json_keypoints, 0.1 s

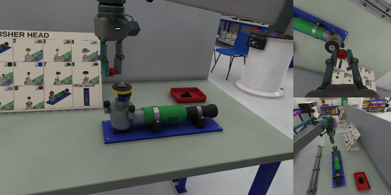R 795 -541 223, 0 0 -100, 89 45 0, 27. Base. Camera 846 -4 403, -25 -86 -44, -97 25 7
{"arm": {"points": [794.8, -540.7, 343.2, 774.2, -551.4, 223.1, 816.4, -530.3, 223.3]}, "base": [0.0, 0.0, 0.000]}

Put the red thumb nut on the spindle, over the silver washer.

{"arm": {"points": [763.7, -560.9, 330.2, 746.6, -575.3, 210.3, 780.3, -547.9, 210.1]}, "base": [-0.2, 0.0, 0.000]}
